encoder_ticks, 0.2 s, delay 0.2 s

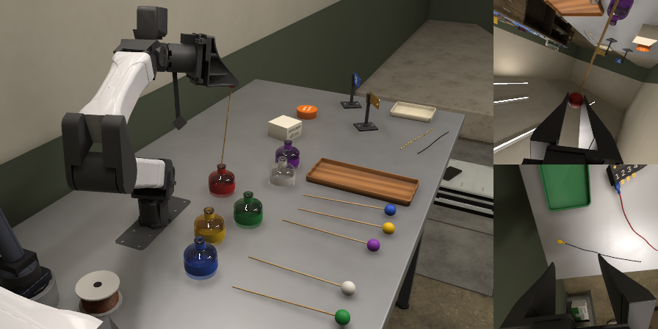R joints 0 29 70 85 90 1, 399 -295 114, -7 0 -100, 1 100 0, 75. L joints -106 -61 135 33 30 -7, 157 486 265, 70 69 -15, -71 69 -14, 24. Camera 593 -432 608, -35 81 -47, 92 40 0
2053,2380,2847,3012,3068,2060,75,842,1357,3588,2425,2387,1964,24

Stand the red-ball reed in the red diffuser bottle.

2053,2380,2847,3012,3068,2060,75,839,1342,3625,2408,2379,1960,23
